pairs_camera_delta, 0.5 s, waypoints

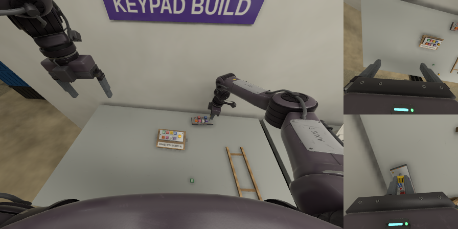R 275 12 790, 0 62 78, -25 76 -60, 17. L -275 -71 392, 0 62 78, 100 0 0, 110. Base. Head 0 51. Camera 694, 0 -62 -78

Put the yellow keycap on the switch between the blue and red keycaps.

R: position x=-56 y=-4 z=+24 rotation rx=+0.2 ry=-8.7 rz=-11.3 grip=-17 | L: position x=-1 y=+0 z=+0 rotation rx=+0.0 ry=+0.1 rz=+0.0 | base forward=+0 left=+0 turn_left=+0.0
